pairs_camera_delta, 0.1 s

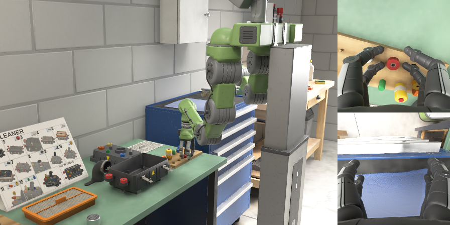R 352 -110 2328, 0 97 22, -56 18 -81, 126, tips 18 -74 147, 18 74 147, -18 74 147, -18 -74 147. L 96 221 2004, 0 97 23, -33 22 -92, 38, tips 18 27 147, 18 -27 146, -18 -27 146, -18 26 147. Base. Camera 1480, 1 -97 -23

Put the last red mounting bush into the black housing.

R: position x=+0 y=+0 z=+0 rotation rx=+0.0 ry=+0.0 rz=+0.0 | L: position x=+0 y=+1 z=+0 rotation rx=+0.0 ry=+0.0 rz=-0.1 grip=-4 thumb thumb_x=+0 thumb_y=-3 thumb_z=+0 index index_x=+0 index_y=+3 index_z=+0 middle middle_x=+0 middle_y=+3 middle_z=+0 ring ring_x=+0 ring_y=-3 ring_z=+0 | base forward=+0 left=+0 turn_left=+0.0
